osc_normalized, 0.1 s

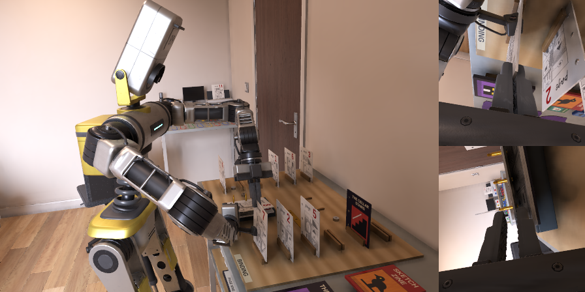R 339 81 67, 7 99 -15, 6 -15 -99, 13. L 418 -51 166, 13 -40 -91, 94 35 -2, 1. Base. Camera 470 -940 604, -17 95 -27, 99 16 -5

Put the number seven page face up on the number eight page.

[0.007, -0.050, 0.022, 0.013, -0.036, -0.002, 0.76, -0.023, 0.051, 0.113, 0.000, 0.000, 0.000, 1.00, 0.000, 0.000, 0.000]
